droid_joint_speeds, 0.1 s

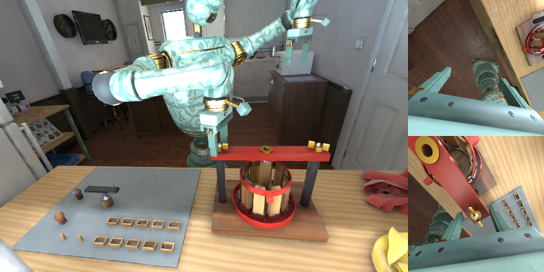R joints 93 50 -84 101 -129 115 -11, 480 -260 259, 0 0 -100, 40 -92 0, 58. L joints 138 53 -109 111 158 -118 95, 398 256 427, 0 0 -100, 0 -100 0, 110. Torso joints 376. Base. Camera 840 -555 543, -73 49 -47, 59 80 -9

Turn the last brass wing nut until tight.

[0.02, -0.02, -0.02, -0.03, 0.01, 0.03, -0.03, 0.84, -0.01, 0.01, 0.00, -0.01, 0.00, 0.00, -0.01, 0.00, 0.000, 0.000, 0.000, 0.00]
